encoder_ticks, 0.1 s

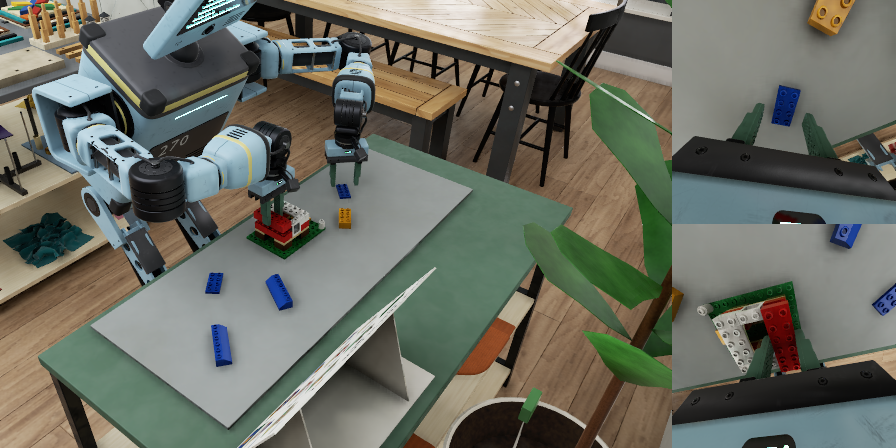R joints 123 17 -95 112 91 -86 -83, 403 -17 93, 0 -1 -100, -4 -100 1, 30. L joints 117 64 -97 126 83 -83 19, 408 281 48, 0 0 -100, -70 -72 0, 54. Torso joints 363. Base. Camera 1175 -880 938, -45 66 -60, 81 59 4
3443,2247,971,3325,3080,1072,1101,30,3374,2777,943,3486,2989,1105,2261,54,363,0,0,2048

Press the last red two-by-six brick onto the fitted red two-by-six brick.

3436,2243,966,3323,3071,1076,1103,0,3374,2777,943,3486,2989,1106,2260,54,363,0,0,2048
